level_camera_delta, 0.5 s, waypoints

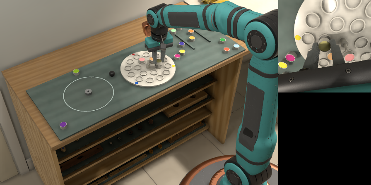R 69 1065 1323, 0 100 0, -93 0 -37, 25. Camera 1123, -1 69 72, 100 2 0

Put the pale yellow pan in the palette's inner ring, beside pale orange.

R499519500500500500490
